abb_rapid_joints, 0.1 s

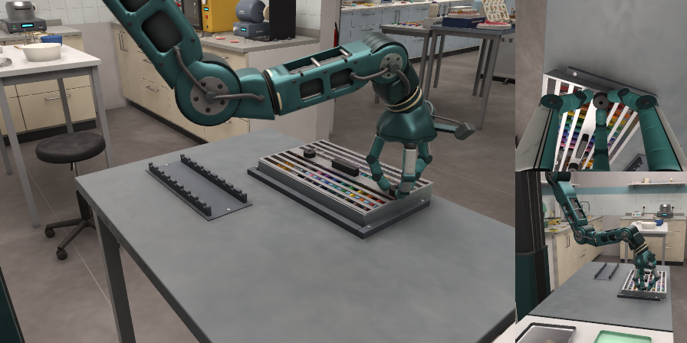R joints 24 25 79 9 -65 166, 548 -193 56, 0 0 -100, -98 19 0, 27, tips 0 -23 152, 18 10 152, -19 11 153. Torso joints 819. Base. Camera -57 -603 402, 53 74 -42, 81 -59 -2
MoveAbsJ [24.2,24.6,79.4,9.4,-64.7,165.7], vmax, fine, tool0;
g_MoveTo 27.3;
Set_thumb [0.0,-22.8,151.8];
Set_index [17.8,10.3,151.8];
Set_middle [-19.4,11.2,152.6];
Set_torso [818.7];
Set_base [0.0,0.0,0.0];

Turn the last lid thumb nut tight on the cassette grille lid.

MoveAbsJ [24.5,24.5,79.4,10.6,-65.1,163.8], vmax, fine, tool0;
g_MoveTo 28.8;
Set_thumb [0.0,-23.2,151.8];
Set_index [19.8,11.3,151.8];
Set_middle [-20.4,12.2,152.6];
